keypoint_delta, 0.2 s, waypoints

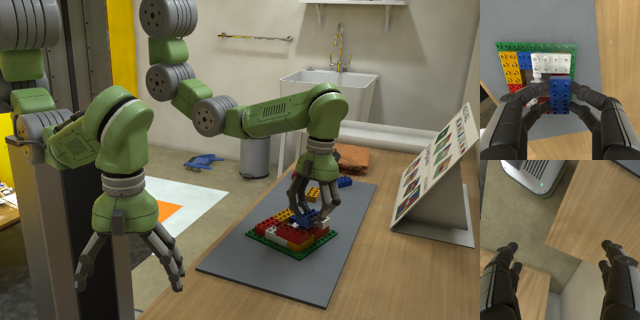R -162 406 563, 0 100 0, 100 0 2, 126, tips 18 -74 147, 18 74 147, -18 74 147, -18 -74 147. L 172 452 874, -6 100 -6, 74 0 -68, 25, tips 18 20 146, 18 -21 146, -18 -20 146, -18 21 146. Base. Camera 1333, 1 35 94, 100 -2 0

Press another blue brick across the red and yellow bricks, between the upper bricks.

R500500500 L499507500491499510513500491t500475488i500536481m500537481r500464481
